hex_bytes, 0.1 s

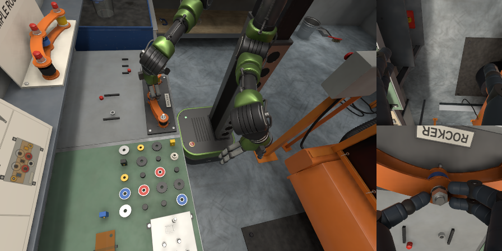R -90 633 553, 4 100 -5, 44 -6 -90, 22, tips 0 -20 130, 12 19 131, -12 20 130. L 263 571 237, -1 100 -9, 99 2 13, 126, tips 0 75 145, 12 -74 147, -12 -74 147. Base. Camera 702, 10 84 53, 99 -12 0

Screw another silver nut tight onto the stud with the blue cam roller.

80080080080C81455AD3D800800800800800800800800800800800800800800800000800800800800800800800800800800800800
